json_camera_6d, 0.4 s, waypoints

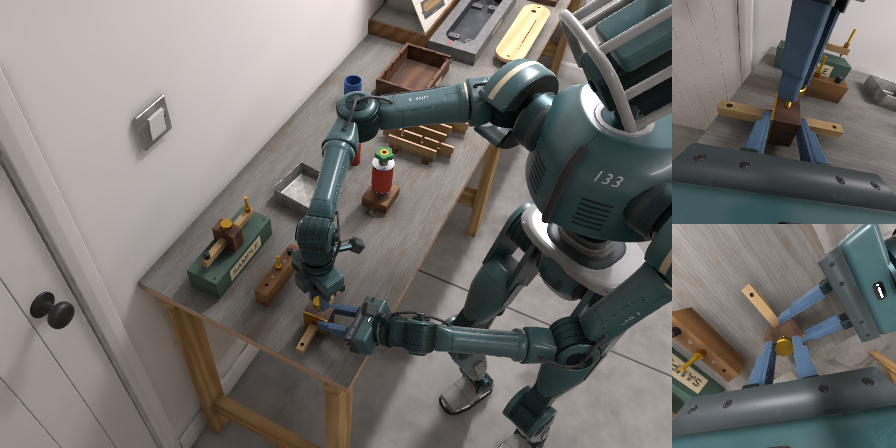R -35 155 1267, 1 66 75, 63 58 -51, 24. L -16 197 1298, -85 -9 52, 44 -68 59, 35. Base. Camera 1149, 1 -66 -75
{"right": {"position": [-0.035, 0.155, 1.267], "rotation": [0.775, -0.481, 0.411, 0.632, 0.582, -0.511], "gripper": 0.024}, "left": {"position": [-0.016, 0.197, 1.298], "rotation": [-0.302, -0.729, -0.614, 0.438, -0.678, 0.590], "gripper": 0.035}, "base": [0.000, 0.000, 0.000]}

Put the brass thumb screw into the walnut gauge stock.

{"right": {"position": [-0.035, 0.161, 1.273], "rotation": [0.778, -0.468, 0.418, 0.628, 0.592, -0.506], "gripper": 0.000}, "left": {"position": [-0.016, 0.197, 1.299], "rotation": [-0.296, -0.734, -0.611, 0.449, -0.672, 0.589], "gripper": 0.000}, "base": [0.000, 0.000, 0.000]}
